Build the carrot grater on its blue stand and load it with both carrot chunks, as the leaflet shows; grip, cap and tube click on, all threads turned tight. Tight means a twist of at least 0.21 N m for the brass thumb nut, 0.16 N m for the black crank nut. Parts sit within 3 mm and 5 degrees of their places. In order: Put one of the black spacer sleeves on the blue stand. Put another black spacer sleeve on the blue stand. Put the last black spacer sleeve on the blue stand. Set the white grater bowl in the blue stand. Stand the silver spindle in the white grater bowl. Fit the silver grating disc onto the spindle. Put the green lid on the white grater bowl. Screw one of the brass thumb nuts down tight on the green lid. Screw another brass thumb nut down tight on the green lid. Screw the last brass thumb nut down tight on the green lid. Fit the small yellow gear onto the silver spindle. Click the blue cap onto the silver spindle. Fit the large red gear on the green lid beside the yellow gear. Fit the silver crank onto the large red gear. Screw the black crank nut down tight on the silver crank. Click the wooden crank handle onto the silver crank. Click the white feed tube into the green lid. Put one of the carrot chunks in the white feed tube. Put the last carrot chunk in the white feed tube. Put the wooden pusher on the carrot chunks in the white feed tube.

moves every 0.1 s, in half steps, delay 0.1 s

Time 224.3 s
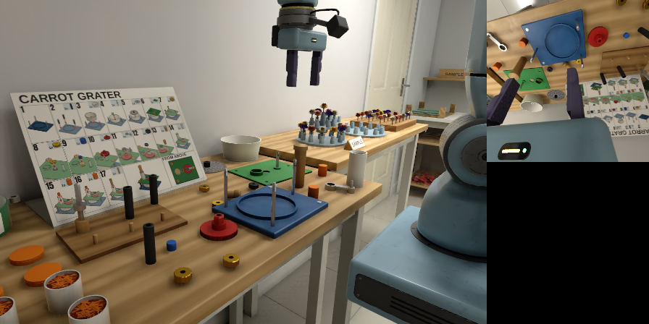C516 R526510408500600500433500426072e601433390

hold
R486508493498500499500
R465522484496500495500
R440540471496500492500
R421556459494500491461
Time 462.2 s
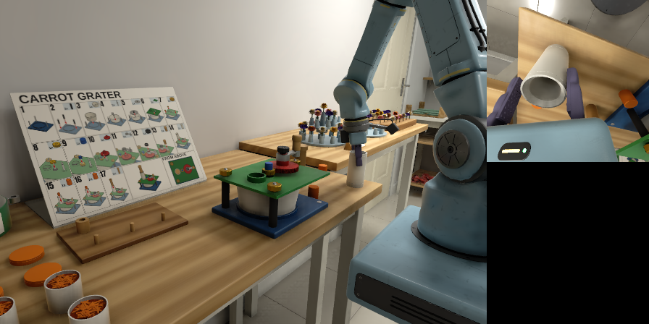C516 R586568472517598496481500402063e593445439

R500500500
R500500500500500500474
hold
R502500501
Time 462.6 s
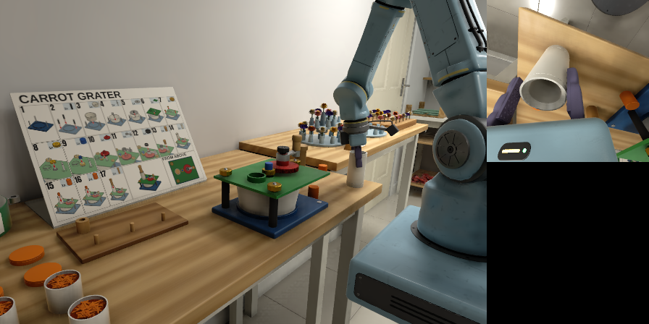C516 R586568472517598496481500402055e593445439

hold
R499500502
hold
hold
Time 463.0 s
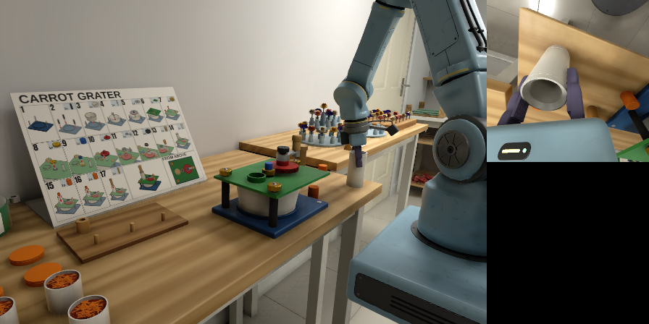C516 R586568473517598496481500402047e593445439

hold
R493470493
R483438486
R467412473
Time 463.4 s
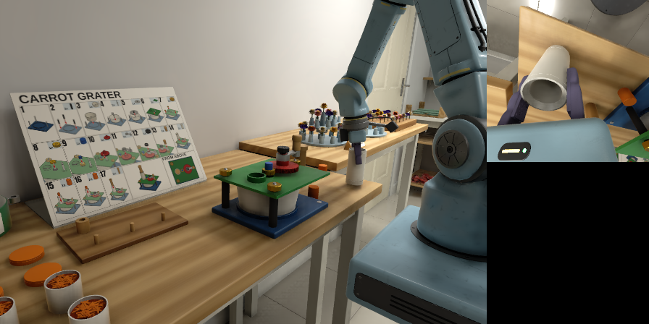C516 R584561471517598497481500402047e595442433

R452402463
R440398453
R434404448
R426410445499500502500
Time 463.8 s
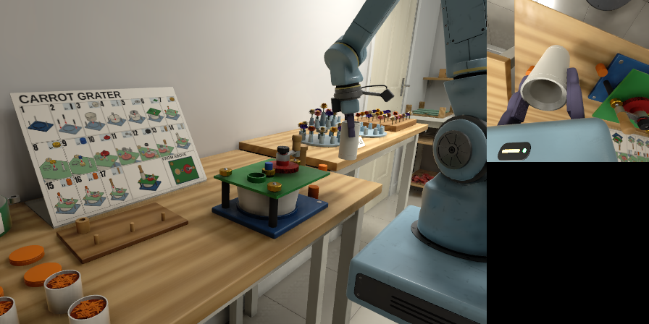C516 R572540462518598497481500402047e597435413

R422416440
R418428435
R412438434498502499500
R407450427
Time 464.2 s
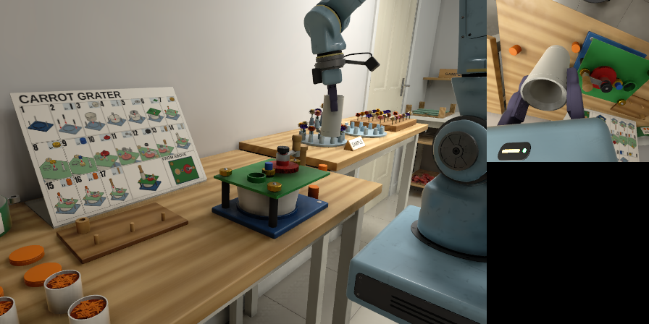C516 R554523448517598497481500402047e597433401

R403464425
R400482423
R397498421
R402522424
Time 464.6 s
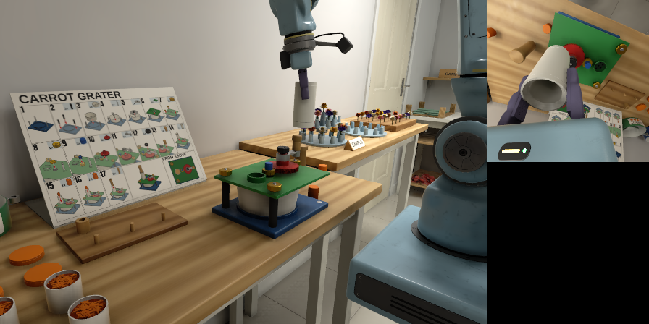C516 R532518431518598496480500402047e591434403

R404544428
R419568438500500500500
R434584448
R456576468e437528537
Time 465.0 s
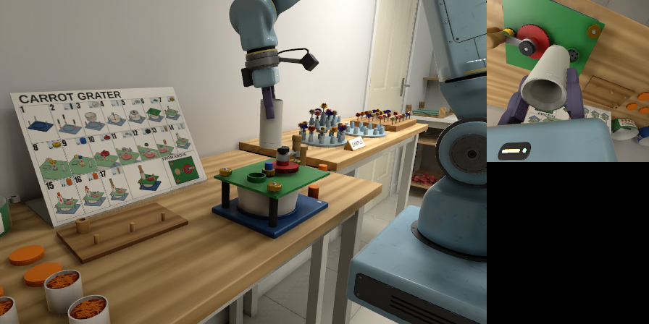C516 R514531418518598496481500402047e575439412

R475558483e457522529
R492532494
hold
hold
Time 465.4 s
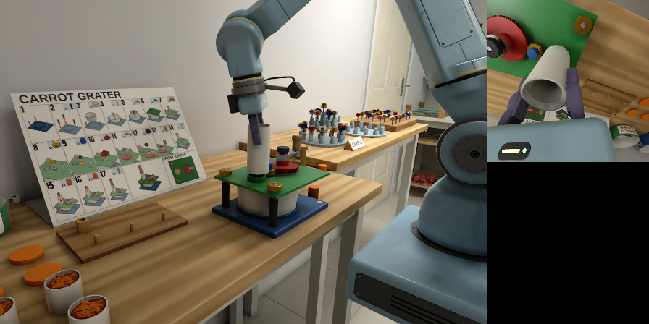C516 R511539415518598496480500402047e569443416

hold
R497508505
R496514507
R496518507
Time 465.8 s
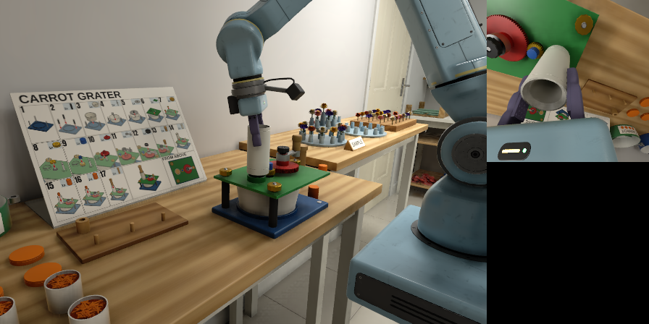C516 R510541416517598496480500402047e568443416

R499516502
R500510500
hold
hold
R500508500
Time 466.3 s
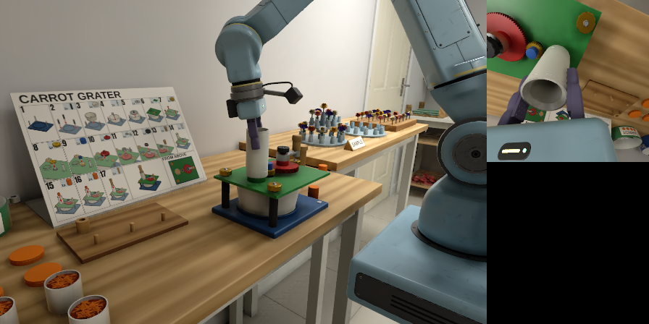C516 R510542416518598496480500402047e567444417

R500504500
R502504501
hold
R501504503
R498504503
R497504501
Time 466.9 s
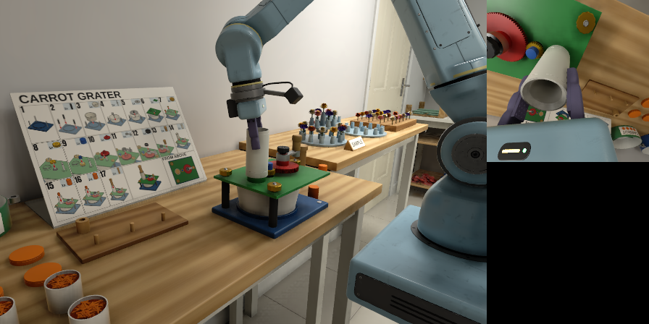C516 R510542416518598496480499402047e567444417

R497504498
R498504496
R501504496
R502504497
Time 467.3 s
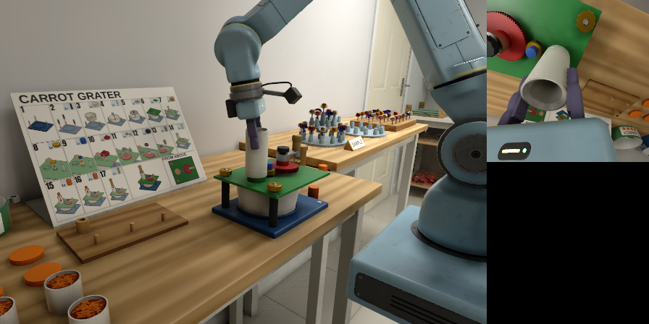C516 R510542416518598497480500402047e567444417

R505504496
R504504501
R503504502
R499500504
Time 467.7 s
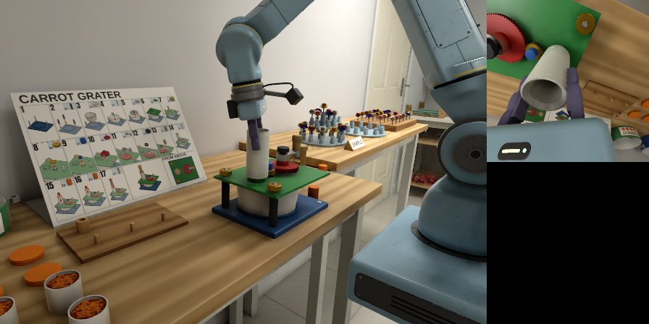C516 R511542416517598496480500402047e567444417

R499498504
R499500502
hold
R498502499
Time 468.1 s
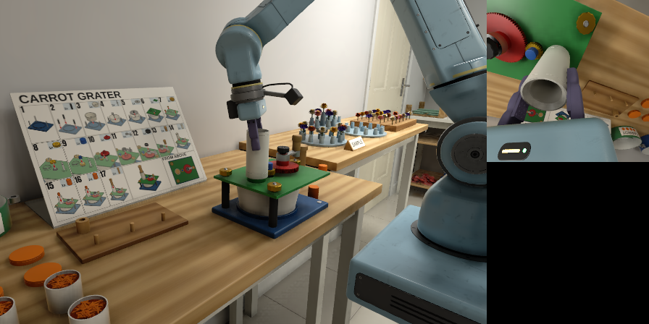C516 R510542416518598495480499402047e567444417

R500504500
hold
hold
R500500500
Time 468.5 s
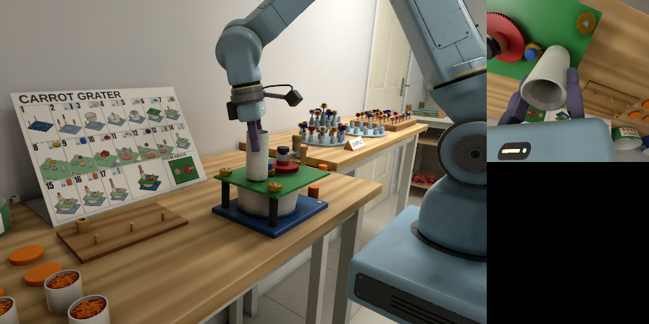C516 R510543416517598496480499402047e567444417

hold
R500502500
R500510500502500501500
R500520500
R500524500
R500528500
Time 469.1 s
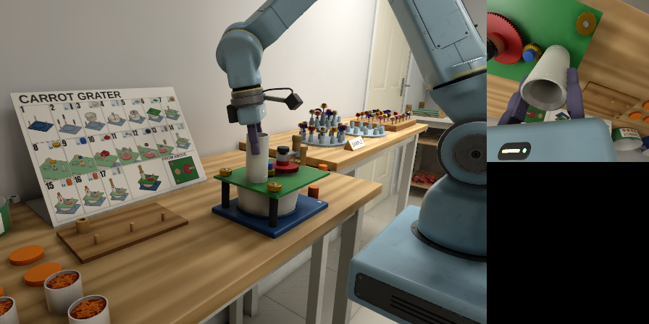C516 R510545416517598497480500402047e565444417

hold
hold
R500526500
hold
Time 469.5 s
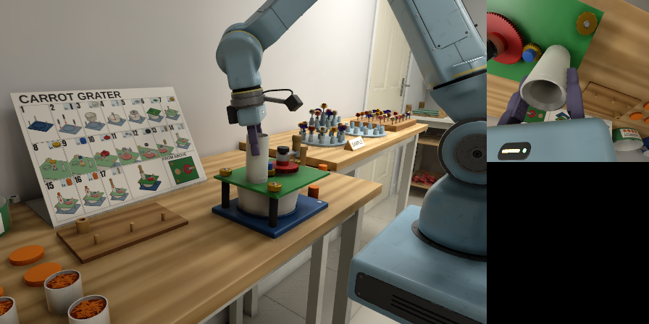C516 R510545416517598497480501402047e565444417

R500524500
R500512500
R500498500
R500496500
hold
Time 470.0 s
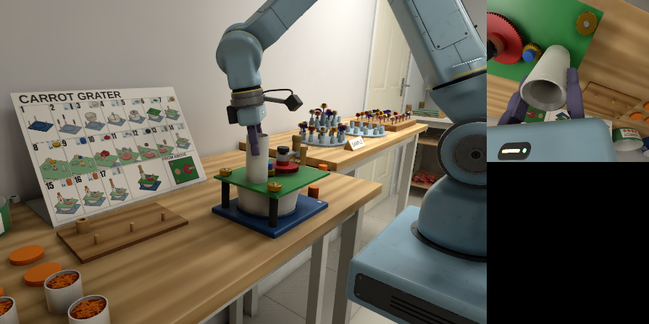C516 R510545416517598497480500402047e566444417

hold
R500498500
R500500500500500500512
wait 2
R500502500
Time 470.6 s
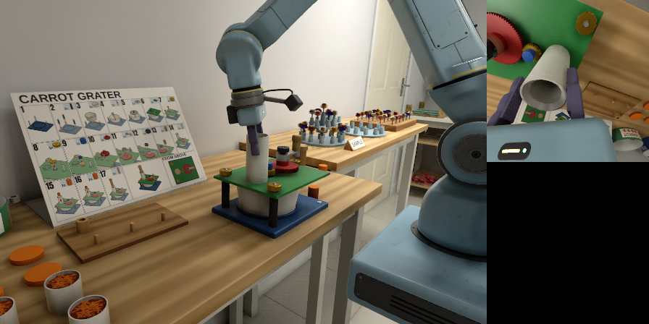C516 R510545416517599497480500402059e566444417

hold
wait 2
R496474499
R491450499
R491442499500502500500
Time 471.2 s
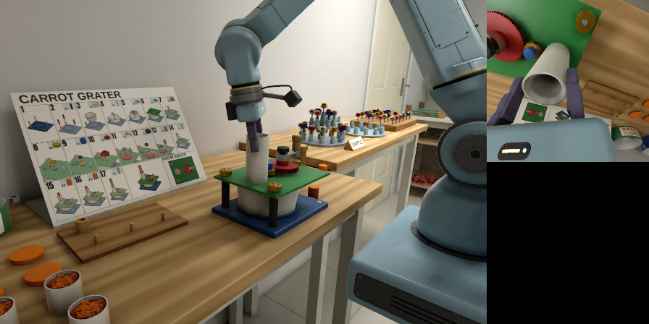C516 R509539416517599497480500402059e568443416

R496448502498506499500
R515454517497526493500
R535460533495550487483
R551470546490570483500
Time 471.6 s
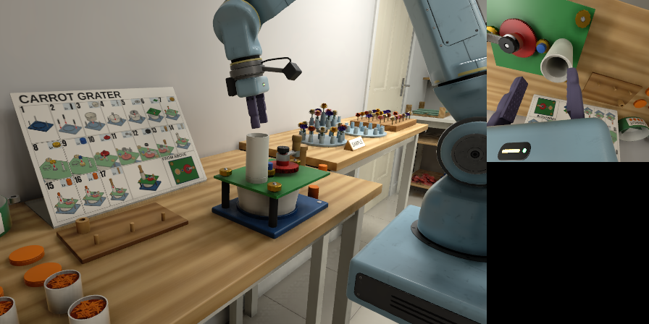C516 R512529419521597491461500408058e573440414

R561476553488582482500
R566486556483588482500
R565494558480590484500
R563504560477592487500
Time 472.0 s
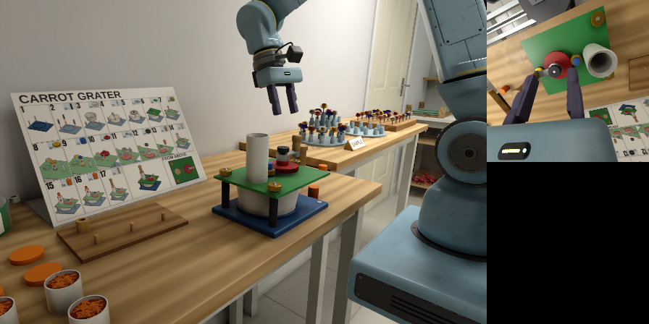C516 R526526431519592465413499451042e580439417

R562512559477592492500
R561524560475592498500
R560538565474592502500
R556554564475588505500
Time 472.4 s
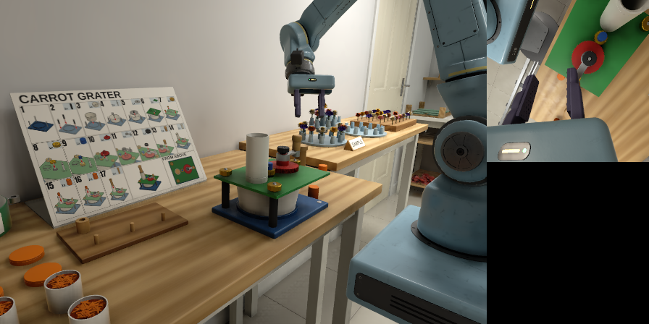C516 R540531445488583445402499519042e588439423

R551570564478586507500e529518561
R544588556482574509500
R536598546487560508500
R524604533493542507500
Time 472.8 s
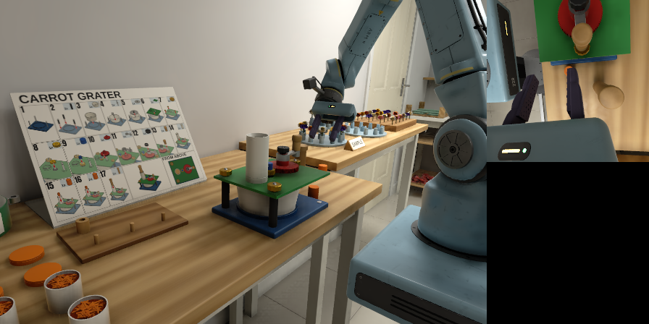C516 R550549457453573450427500569042e592445439

R517602521497528505500
R509584511499514502500
R505558503500506500500
R500530500
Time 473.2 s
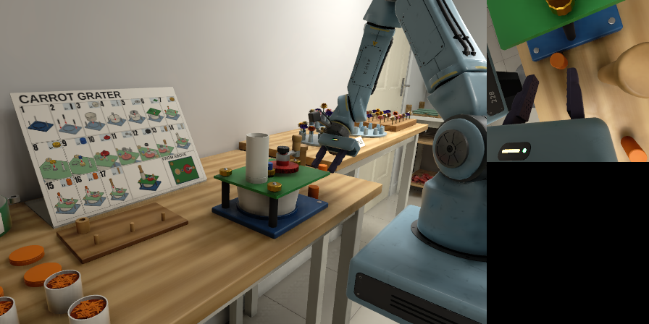C516 R552567460444570456438500578042e592455454

R500508500
R500500500
hold
hold
hold
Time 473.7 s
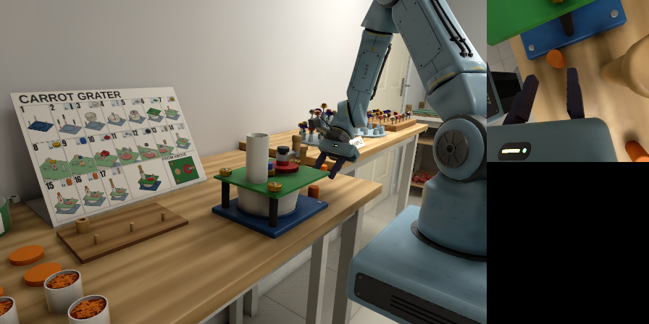C516 R552568460444571456438499578042e592456455

R488518485
R480534472497498501500
R479534471
R485524480500500500500
